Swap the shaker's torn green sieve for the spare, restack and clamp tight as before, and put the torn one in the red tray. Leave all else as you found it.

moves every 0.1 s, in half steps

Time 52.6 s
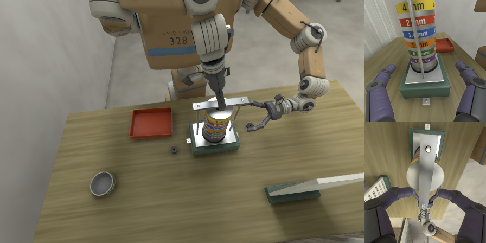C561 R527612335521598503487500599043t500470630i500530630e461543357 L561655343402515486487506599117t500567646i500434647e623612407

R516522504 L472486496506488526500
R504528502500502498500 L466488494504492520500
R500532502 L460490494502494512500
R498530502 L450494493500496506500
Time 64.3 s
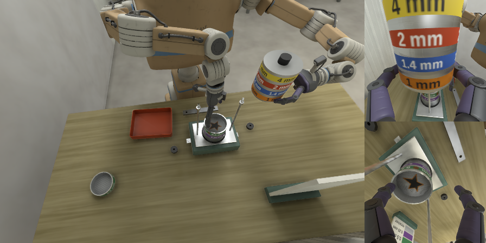C561 R528648345509599496547500588116t500433646i500566647e470562351 L567606340402500479479500598091t500556646i500448647e632604416

R502506458
R502514472
R500524486
R498534496
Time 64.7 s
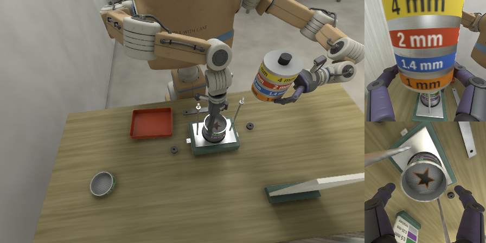C561 R529652336509599495547500588116t500433646i500566647e471565351 L567606340402500479479500598091t500556646i500448647e632604416

R496534500
R496528502
R496516502
hold
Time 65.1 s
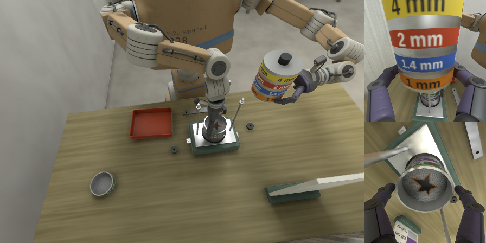C561 R529658336509599495547500588116t500433646i500566647e472569350 L567606340402500479479500598091t500556646i500448647e632604416

hold
hold
Rt500514500i500489500
hold
Ri500489500
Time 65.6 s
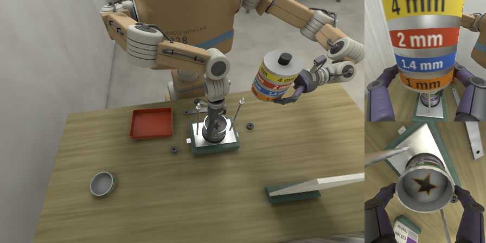C561 R529658336510599495547500588099t500443646i500559647e472569350 L567606340402500479479500598091t500556646i500448647e632604416

Rt500501500i500489499
Rt500497501i500493501
Rt500510502i500477500
Rt500525501i500464498
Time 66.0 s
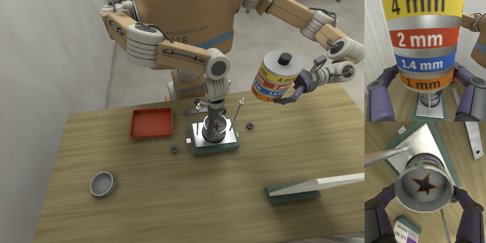C561 R529658336510599495547500588094t500442647i500552647e472569350 L567606340402500479479500598091t500556646i500448647e632604416

Rt500530499i500461495
Rt500532498i500457492
Rt500533497i500456492
R498490504t500532497
R496478504t500530497
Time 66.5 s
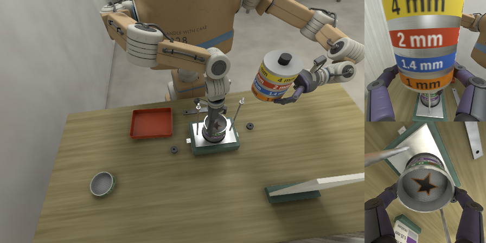C561 R529658336509599495547500588091t500445647i500553647e472569350 L567606340402500479479500598091t500556646i500448647e632604416

R496470504
R496468508
R494472524
R491482546
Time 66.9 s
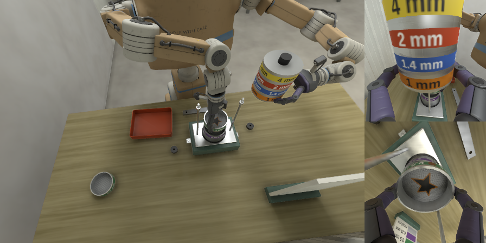C561 R529652339510599495547500588091t500445646i500553647e471565351 L567606340402500479479500598091t500556646i500448647e632604416

R489490568
R487494586
R485496592
R479498588e504494504
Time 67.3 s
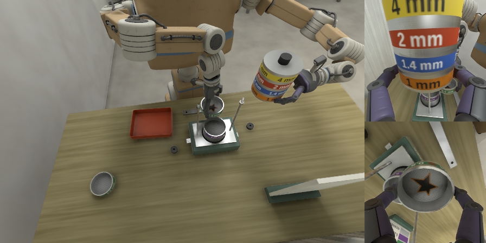C561 R526651358510599494547500588091t500445646i500553647e469564350 L567606340402500479479500598091t500556646i500448647e632604416

R467500572e498480506
R453502549502504500500e484482498
R432504527502506500500
R416504505502506500500
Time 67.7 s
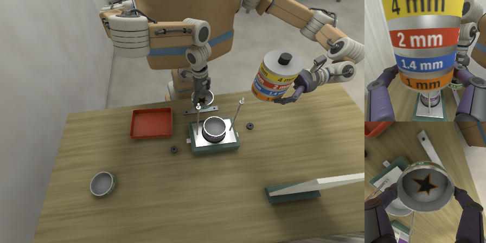C561 R514652366510599494549500587091t500445646i500553647e465561349 L567606340402500479479500598091t500556646i500448647e632604416

R408506489502506502500
R406510483500508502500
R404516481500510500500
R408520479500510502500
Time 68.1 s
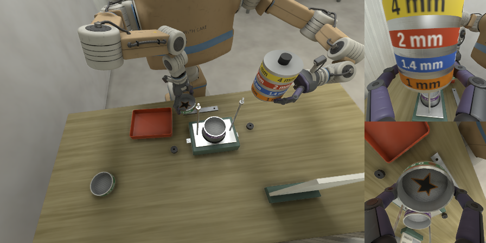C561 R497655363510599494554500584091t500445646i500553647e448563343 L567606340402500479479500598091t500556646i500448647e632604416

R410526475500512502500e418518485
R412532473500514502500e416522489
R412536475500516500500
R414538477500516500500
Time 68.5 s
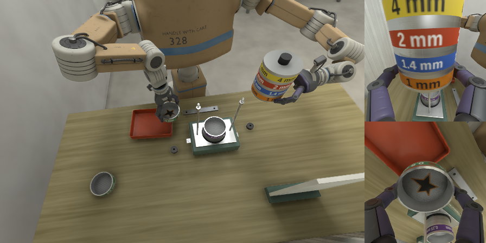C561 R475663356509599493564499577091t500445646i500553647e429568340 L567606340402500479479500598091t500556646i500448647e632604416

R414538483500516502500
R412536495500514502500
R414532507500512500500
R422528517498510500500
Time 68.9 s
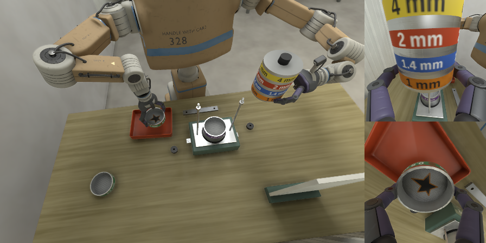C561 R457671355508599493571499570091t500445646i500553647e409577343 L567606340402500479479500598091t500556646i500448647e632604416

R442524517498508500500
R470522510
R488516504500502502500
hold
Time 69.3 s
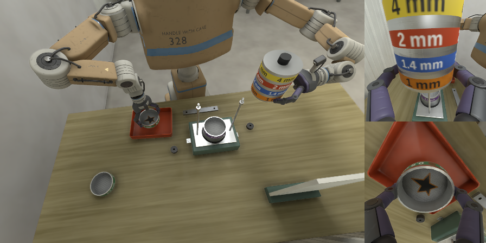C561 R451676357508599492573500568091t500445646i500553647e401582347 L567606340402500479479500598091t500556646i500448647e632604416

hold
R500498502
hold
R500502504
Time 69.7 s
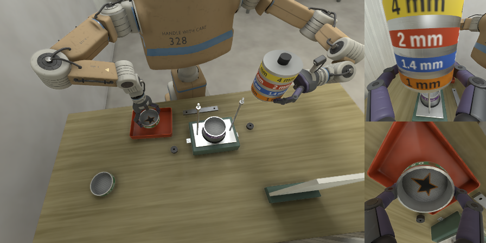C561 R451676357507599492573500568091t500445646i500553647e401582347 L567606340402500479479500598091t500556646i500448647e632604416

R500510508
R500520510
R498530508
R498534506
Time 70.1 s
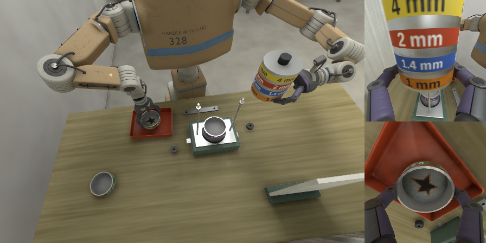C561 R451681358507599492573500568091t500445646i500553647e402586346 L567606340402500479479500598091t500556646i500448647e632604416

R498530502
R500524502
R500516502
R500508502
